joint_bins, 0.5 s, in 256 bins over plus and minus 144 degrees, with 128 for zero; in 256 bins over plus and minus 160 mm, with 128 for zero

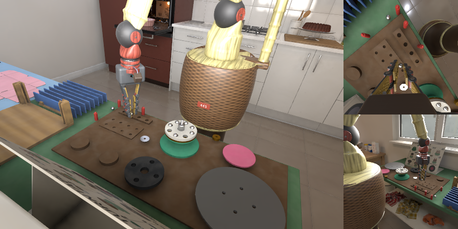R joints 27 17 40 100 -1 22 100, 458 -220 81, 0 -1 -100, -81 58 -1, 15. Torso joints 251. Camera 998 178 483, -78 -33 -53, -43 90 7

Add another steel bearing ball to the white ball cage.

115 124 127 131 129 130 132 24 128
